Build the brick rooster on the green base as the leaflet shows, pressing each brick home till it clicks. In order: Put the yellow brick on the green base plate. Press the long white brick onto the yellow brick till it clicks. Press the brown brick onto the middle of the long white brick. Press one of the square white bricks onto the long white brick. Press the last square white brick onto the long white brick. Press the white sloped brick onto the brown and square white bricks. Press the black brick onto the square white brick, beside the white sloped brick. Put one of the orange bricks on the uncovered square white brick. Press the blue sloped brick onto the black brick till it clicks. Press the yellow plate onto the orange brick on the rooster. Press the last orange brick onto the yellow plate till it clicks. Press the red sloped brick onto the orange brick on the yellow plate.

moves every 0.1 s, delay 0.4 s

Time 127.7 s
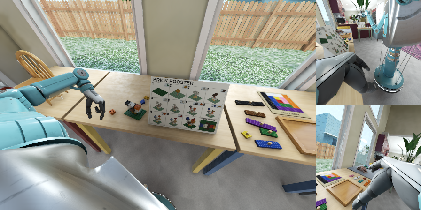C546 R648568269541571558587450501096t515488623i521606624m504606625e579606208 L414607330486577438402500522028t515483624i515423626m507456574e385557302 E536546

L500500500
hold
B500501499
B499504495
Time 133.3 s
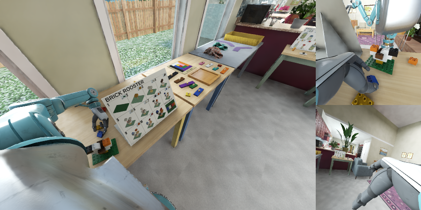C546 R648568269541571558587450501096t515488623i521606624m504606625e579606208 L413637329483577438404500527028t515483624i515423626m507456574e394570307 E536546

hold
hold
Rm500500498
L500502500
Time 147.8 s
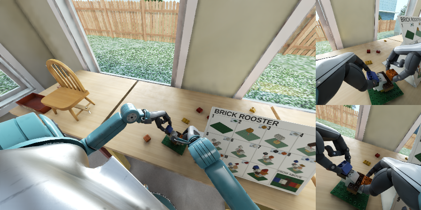C546 R529625313469593521556500583015t515526625i516566625m506544563e569604224 L511620324554577467446501416015t516474624i515434626m507455563e415606280 E536546

hold
R500501500t503524492i502478492 L501503499t501477493i503523492
R500503500t504525492i503477492 L501504499t501476492i503524491
R500504500t503526492 L501506499i504524491
R500504500499500500500 L501506499
R500505500 L501507499500500501500
L501508498
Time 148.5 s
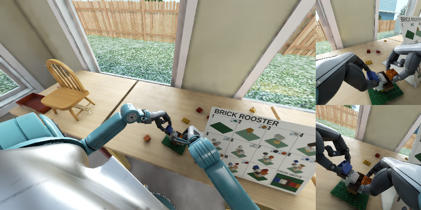C546 R529626313469593522556499583015t516526624i515566625m506545562e569605224 L511621324554577467446502416015t516474624i515434625m507455563e415606280 E536546

R500506500
hold
hold
hold
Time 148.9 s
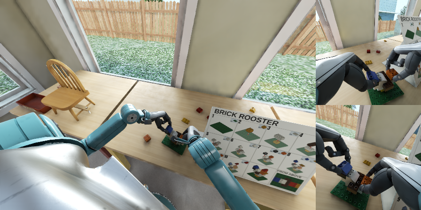C546 R529626313469593522556500583015t516526624i516566625m506545562e569605224 L511622324554577467446502416015t516474624i515434625m507455563e415606279 E536546

hold
R500503500t501513497i501488497 L501502499t500488497i501513497
R500501500t499500500i500499500 L500500500t500501500i500501500
R499500500t500499500i500501500 L500499500i500499500
R499498500t500499500i500502500 L500498500t500501500i500499500
R500495500t500498500i500502500 L500494500t500501500i500498500
R500492500t500498500i500502500 L500491500t500502500i500498500
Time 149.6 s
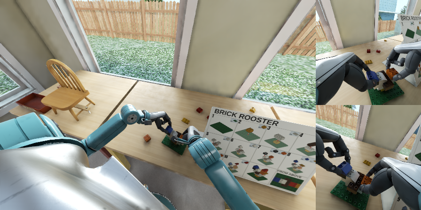C546 R529626313469593521556500583016t516525625i516567625m506545562e569605224 L511621324554577467446502416016t516475624i515433626m507455563e415606279 E536546

R500490500t500493500i500506500m500499504 L500489500t500506500i501493500m500501504
R500490500t500495500m500499506 L500490500m500501506
R500493500e503497504 L500493500t499503500
Rm500500506 Li499499500m499500506
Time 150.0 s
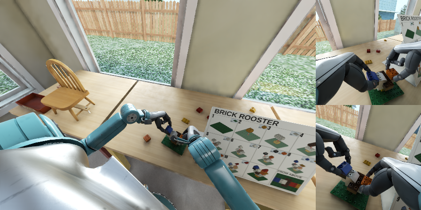C546 R528624312469593521556500583019t516523625i516569626m506545562e569604224 L511620324554577467446501416019t516477624i515431626m507455563e415606280 E536546

R501500500m500500506 Lm499500505
Rm500499505 Lm500500505
Lm500500502
Lm500500502
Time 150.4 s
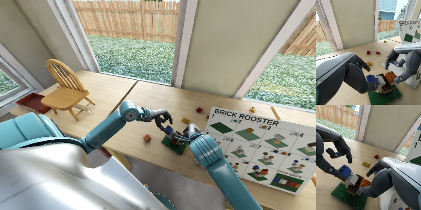C546 R528621312469593521556500583026t516518625i516575626m506544568e569603226 L511616324554577467446501416026t515482624i516425626m507456569e415606281 E536546

Rm500500501 Lt500501501i500499500m500500501
Lt500507502i500491501
Lt500518502i500483501
Lt500524500i500475499
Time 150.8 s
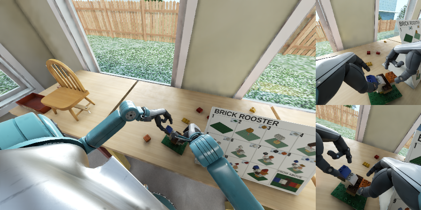C546 R528621313469593521556500583026t516518625i516575626m506543574e569603226 L511616324554577467446501416027t515482624i515424626m506456574e415606281 E536546

Lt501524497i501478497
hold
Lt500508498
hold
hold
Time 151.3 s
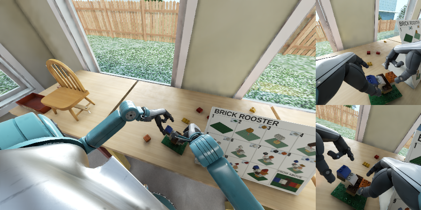C546 R528621313469593521556500583026t516518625i516575626m506543574e569603226 L511616324554577467446501416061t515504625i515400625m506456574e415606281 E536546

R500491500500499500500 L502496502
R500481500500498500500 L504493503501500501500
R500469501500495500500 L504491504501500502500
R501461501500492500500 L505492504501500502500t500497501i500502501
R503455503500490500500e514479522 L509496508502500503500t500492502i500508502
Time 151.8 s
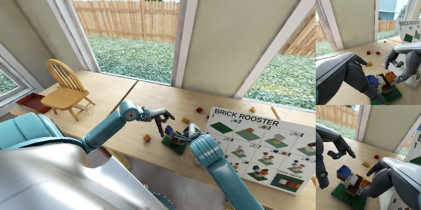C546 R528620312469593521556500583026t516518625i516575626m506543574e570603226 L511616324554577467446501416072t515512623i516394624m506456574e415606282 E536546

R505454505500488500500e525468525 L514500512503501505500t500489501i500511501
R510454508500487500500e534459525 L517501515503501505500t500489501i500512501
R513455511500487500500e534455521 L518501515504501505500t500490498i500511494
R516457514500486500500e529456516 L517503515504501506500t500491494i500512488
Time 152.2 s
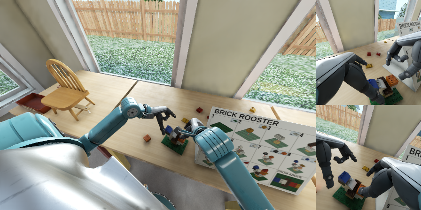C546 R529604313467593518547500588026t516518625i516575626m506543574e573597233 L514613327551580468446501416068t515510624i516397625m506456574e419606287 E536546

R519458516500486500500e520462513 L517505515505501507500t500489487i500512483
R522461518500487501500t499500500 L518506515505501507500t500489484i500509487
R524464520500487501500 L518506515505501507500t500494490i500503493
R525467520500489500500 L517507514505501507500t500495493i500502498
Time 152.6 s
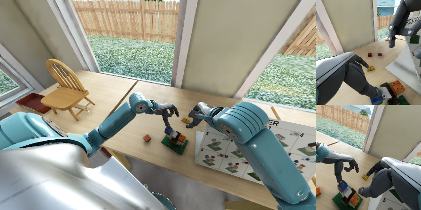C546 R533587316465593512532500595026t516518625i516575626m506543574e586579242 L520614332545585472445501417048t515497624i516412623m506456574e428605295 E536546

R524469519500491500500 L516507514505501507500t500498498i500501499
R519474516500493500500 L516508513505501507500t500494498i501505498m500500498
R514481512500495500500 L516509513505501506500t500501500i500501500m499500500
R508490507 L515511512506501506500t500497499i500504499m500500499
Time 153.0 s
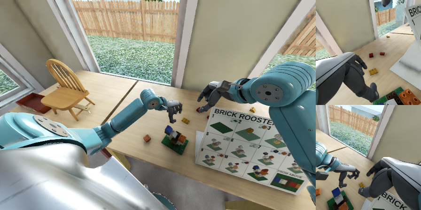C546 R544569325463593504511500599026t515518625i516575626m506543574e590566247 L528617340534591478443501418030t516485609i516423608m506456574e437604302 E536546

L515512512506501507500t500501499i499498501m500500501
L514513511505501507500i500498501
R500500500 L514514511505501507500
L512516509505501506500
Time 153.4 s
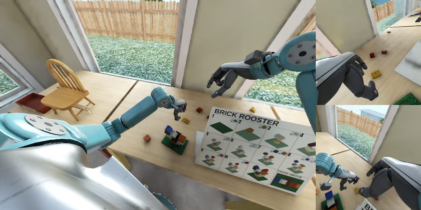C546 R550560330463593501503500600026t515518625i516575626m506543574e590558251 L533620345525595483442501419026t516482607i516426607m506456574e446602306 E536546

L509518507505501506500
L508519507505501505500
L508519506505501505500
L506517504504501504500
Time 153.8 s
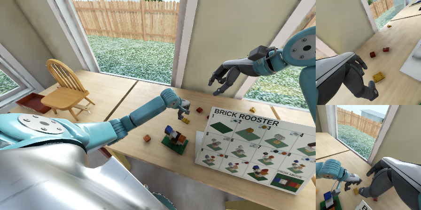C546 R550560330463593501503500600026t515518625i516575626m506543574e590558251 L540628350514599491440501420027t516482606i516424608m506456574e453601308 E536546

L503514502502500503500
R500500500500499500500 L502512501502500503500
L503511501502500502500
L502510501502500502500
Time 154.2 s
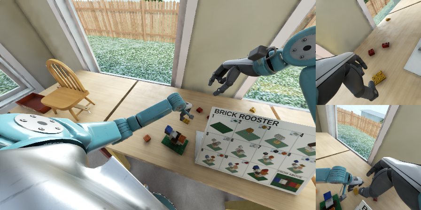C546 R550560330463593501503500600026t515518625i516575626m506543574e590558251 L542635353506600498439502421027t516482606i516424608m506456574e458600307 E536546

L500509500
L500507500501501501500
L500507500501501501500
L500505500
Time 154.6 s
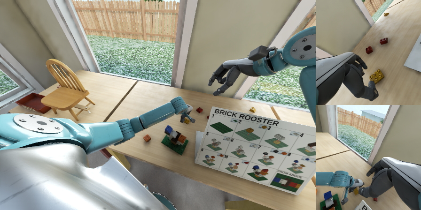C546 R550560330463593501502500600026t515518625i516575626m506543574e590558251 L543640354503600500439502421027t516482606i516424608m506456574e460601307 E536546

L500504500
L500503500
L500503500
L501502500
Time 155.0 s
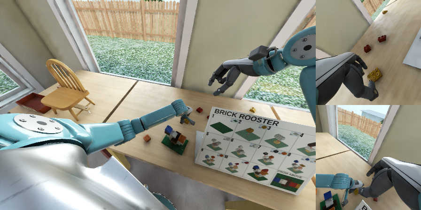C546 R550560330463593501502500600026t515518625i516575626m506543574e590558251 L543643354501600501438502422027t516482606i516424608m506456574e460601306 E536546

hold
L500500500
hold
hold
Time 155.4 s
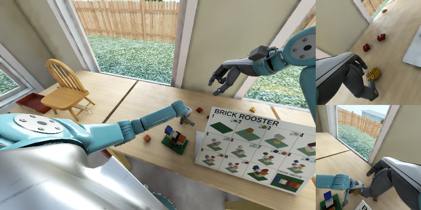C546 R550560330463593501502500600026t515518625i516575626m506543574e590558251 L543644354501600501438502422027t516482606i516424608m506456574e460601306 E536546

L500503501
L500505501
L500505500
L500505500t501498500i500503500
L500505500t501495500i500505500
L500505500
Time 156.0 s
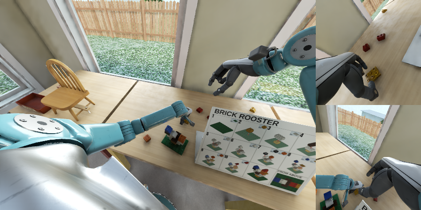C546 R550560330463593501502500600026t515518625i516575626m506543574e590558251 L543645354501600501438502422027t516482606i516424608m506456574e460601306 E536546

L500504500i500505500
L500503500t500498500i500505500
hold
Lt500503500i501505500
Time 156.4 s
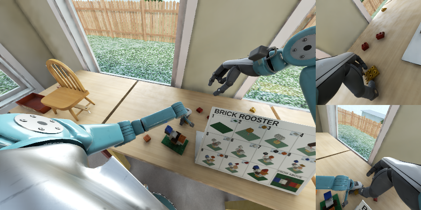C546 R550560330463593501502500600026t515518625i516575626m506543574e590558251 L543647354501600501438502422022t517479606i517428608m506456574e460602305 E536546

Li501505500
hold
Lt500501501i500501500
Lt500497500i500502499m500500498
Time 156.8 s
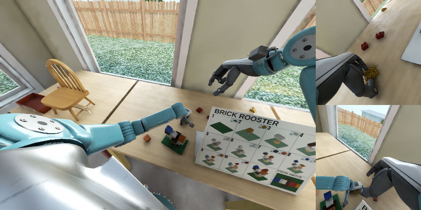C546 R550560330463593501502500600026t515518625i516575626m506543574e590558251 L544648354502600501438502422019t516478606i517432607m506456574e461602305 E536546

L499501499t501493499i501505497m500500497
L499498500t501492499i501506497m500500497
L500493500t501492498i501509497m500500497
L500488500t500492497m500500497
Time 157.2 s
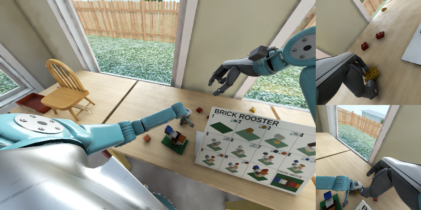C546 R550560330463593501502500600026t515518625i516575626m506543574e590558251 L544648354501600501438502422019t516479606i518435607m506456574e461602305 E536546

L498482495500499500500m500500497
L496477489i502511495m500500497
L493475478500499500500
L490474468500498500500i502511495m500500497
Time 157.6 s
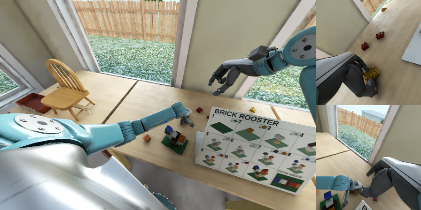C546 R550560330463593501502500600026t515518625i516575626m506543574e590558251 L543646354501600501438502422016t518476607i517434608m506456570e460601305 E536546

L487475461500497501500
L486477459499497501500m500500497e490507490
L487478459499497500500
L487479459499497500500
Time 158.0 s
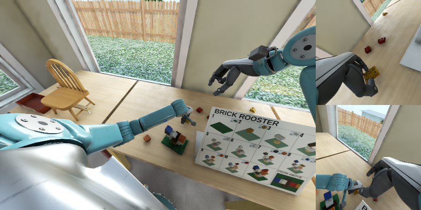C546 R550560330463593501502500600026t515518625i516575626m506543574e590558251 L541634345502600502440502420016t518476607i517434608m506456567e457603304 E536546

L487481459m500499498
L488483461499498501500
L490487467
L492493474500499500500
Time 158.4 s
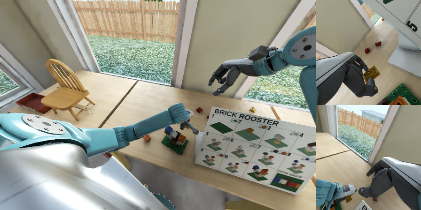C546 R550560330463593501502500600026t515518625i516575626m506543574e590558251 L535626330502600501443502418016t518476607i517434609m506456564e453607298 E536546

L495502485500499500500
L498509493
L500510499
L500508500
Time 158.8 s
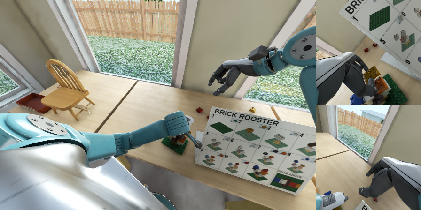C546 R550560330463593501502500600026t515518625i516575626m506543574e590558251 L531619315502600501445502417016t518476607i517434609m506455562e453609293 E536546

L500505500
Lt498494496
hold
hold
